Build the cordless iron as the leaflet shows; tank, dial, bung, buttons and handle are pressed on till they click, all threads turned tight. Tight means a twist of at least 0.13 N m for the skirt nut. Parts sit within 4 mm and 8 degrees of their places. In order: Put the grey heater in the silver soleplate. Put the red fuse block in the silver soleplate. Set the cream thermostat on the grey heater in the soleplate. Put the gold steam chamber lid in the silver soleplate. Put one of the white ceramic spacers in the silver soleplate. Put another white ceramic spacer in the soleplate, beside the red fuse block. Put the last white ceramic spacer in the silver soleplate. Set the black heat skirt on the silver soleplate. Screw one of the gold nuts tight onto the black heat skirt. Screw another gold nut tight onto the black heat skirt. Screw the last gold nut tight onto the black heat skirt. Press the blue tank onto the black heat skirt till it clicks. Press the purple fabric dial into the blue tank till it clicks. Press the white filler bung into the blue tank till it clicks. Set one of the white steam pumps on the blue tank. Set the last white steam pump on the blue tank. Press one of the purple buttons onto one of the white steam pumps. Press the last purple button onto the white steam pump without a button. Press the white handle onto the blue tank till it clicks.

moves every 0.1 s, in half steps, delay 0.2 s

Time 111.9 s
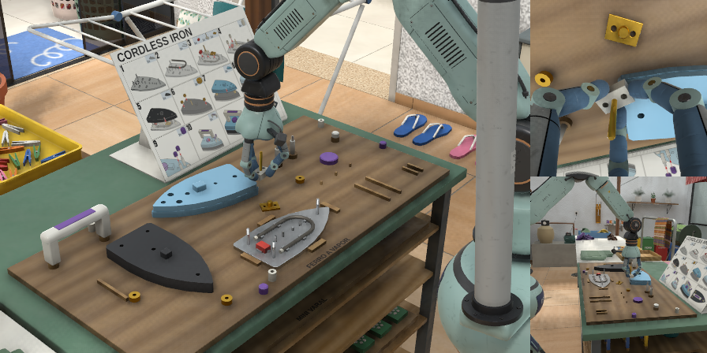C530 R497711614500600500400500505023t500480646i517510645m483510646e552590580

R522506396498510499500
R520508397498510499500
R519510403500510500500
R516512420498510499500
R511510441498508499500
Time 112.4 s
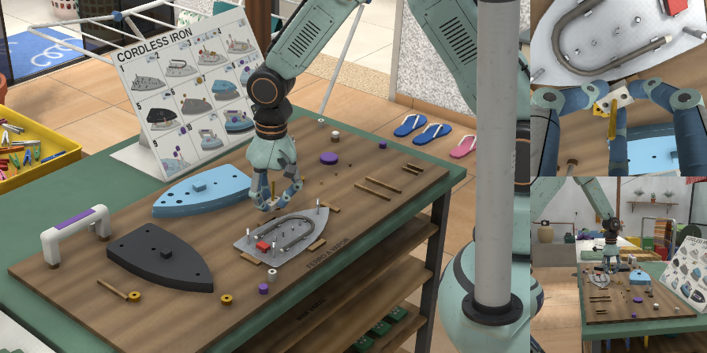C530 R503712586501600500401501515023t500480646i517510645m483510646e555582567

R507506470
R504502491
hold
hold
R496508498501500498500
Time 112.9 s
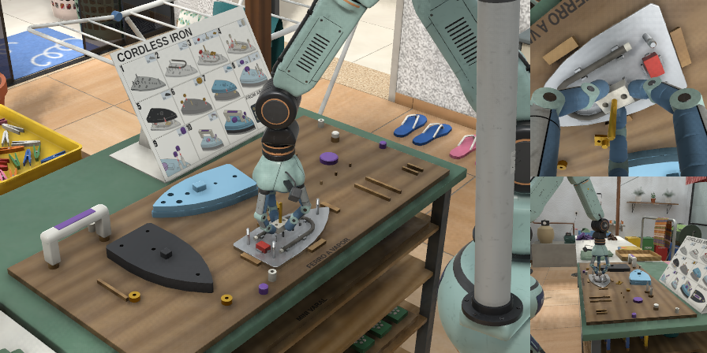C530 R506714573501600500402501520023t500480646i517510645m483510646e555580562

R495514496
R497516497503500499500
R500514500
R500516500t500506497i494495497m507495496
R500518500
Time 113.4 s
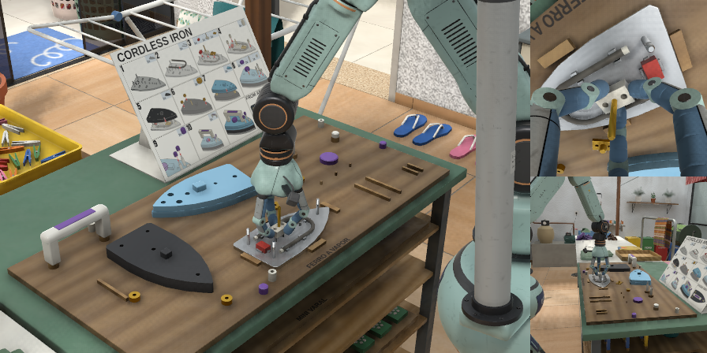C530 R506717572502600501402502521023t500480646i517510645m483510646e553582562

R500512500
hold
hold
Rt500505498i496497498m505496498
Rt500502499i498499499m502499499
Rt500499500i501501500m499501500
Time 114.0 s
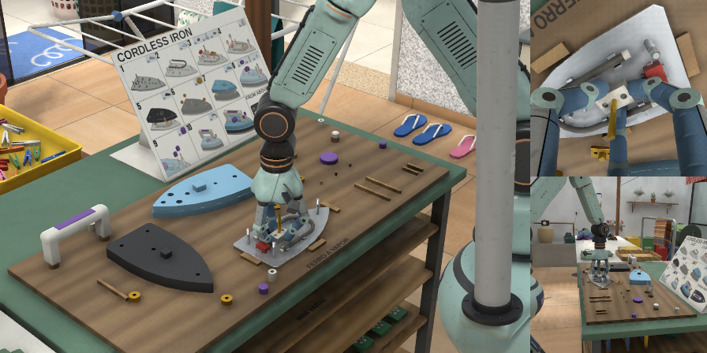C530 R506720572502600501402502521023t500480646i517509645m483509645e551584563

Rt500497500i503502500m497502500
Rt500497500
hold
hold
hold
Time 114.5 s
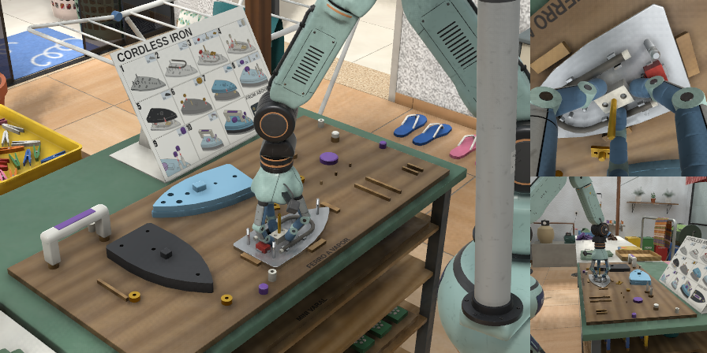C530 R506720572502600501402502520028t500477646i519510645m481511646e551584563

R500496500i502501500
R500476500
R500454500m499500500
R500426500t500499501i501501501m499501501
R499410506t500498501m498501501
R498426534498502499500i501501501
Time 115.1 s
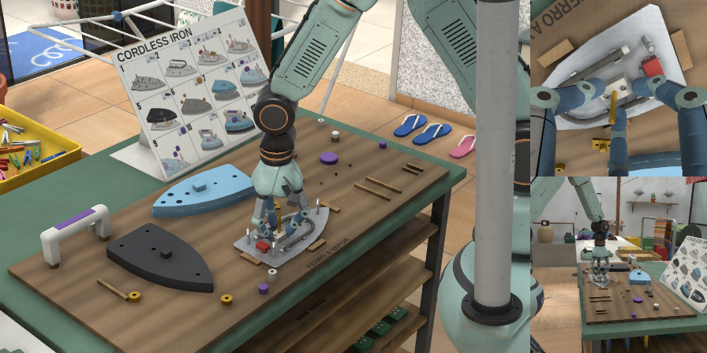C530 R506715572502600501402501520031t500476646i521512645m480511646e554581562

R491456568498504499500t500505500i497498500m504498500
R488492591500506500500t500505500i496498500
R487520597500506500500t500505500
R490544592500504500500t500503500i496498500m504498500
R490556581499504502500t500502499i498499499m502499499
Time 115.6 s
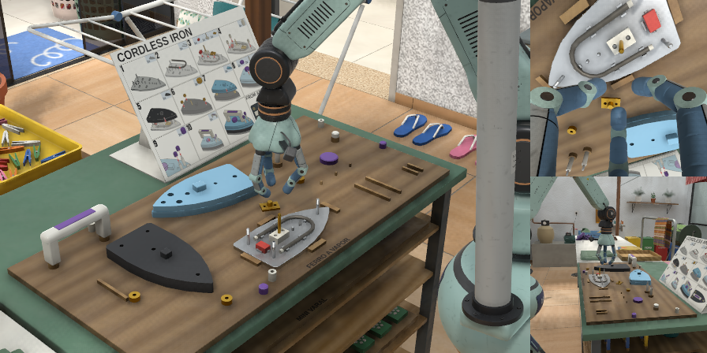C530 R504700587501600500403501524027t500479647i519511646m482511647e561578567

R493556560499504502500t500505498i494497497m507496497
R495548540502504501500t500501499i499499499m502499499
R497528521t500504499i496497499m505497498
Rt500505498i494496498m506496497
hold
